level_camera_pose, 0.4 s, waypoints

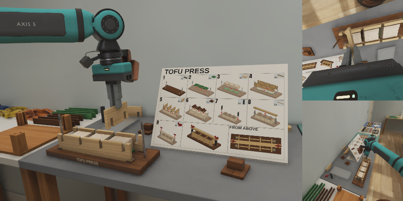R -117 148 654, 1 100 0, -90 1 43, 9. Base. Camera 1185, -2 22 98, 100 7 0
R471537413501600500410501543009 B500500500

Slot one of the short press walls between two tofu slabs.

R461548420500600500411500546000
